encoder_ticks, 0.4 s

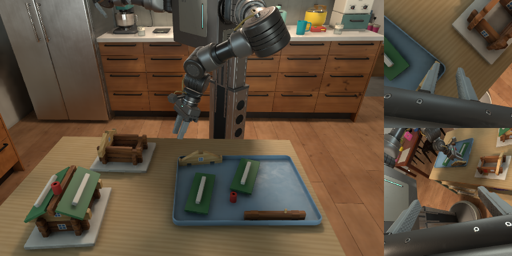R joints 92 52 -52 117 -69 43 -71, 420 -160 521, -15 79 -59, 92 -11 -38, 110. L joints 90 57 -123 128 -47 -38 -40, 443 330 132, 39 -6 -92, -15 -99 0, 33. Torso joints 834. Base. Camera 877 1036 639, -50 -70 -51, -81 58 -2
3095,2640,1453,3380,1263,2541,1235,110,3076,2696,646,3505,1510,1611,1593,33,834,0,0,2048

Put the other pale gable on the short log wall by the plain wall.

3095,2640,1452,3378,1263,2541,1233,110,2993,2913,642,3489,1693,1719,1088,33,834,0,0,2048
